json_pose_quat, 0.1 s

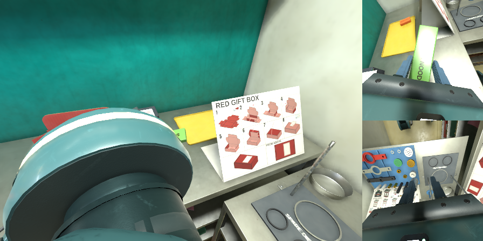R 399 -38 254, 9 0 -100, 0 100 0, 40. L 178 474 151, 81 0 -59, -31 -85 -42, 51. Base. Head 63 35. Camera 69 78 517, 37 73 -58, 89 -45 0
{"right": {"position": [0.399, -0.038, 0.254], "rotation": [0.045, -0.001, 0.999, -0.001], "gripper": 0.040}, "left": {"position": [0.178, 0.474, 0.151], "rotation": [0.122, -0.857, 0.242, -0.438], "gripper": 0.051}, "base": [0.000, 0.000, 0.000], "head": [1.100, 0.619]}

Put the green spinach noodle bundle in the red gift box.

{"left": {"position": [0.126, 0.454, 0.141], "rotation": [0.098, -0.861, 0.264, -0.423], "gripper": 0.041}}
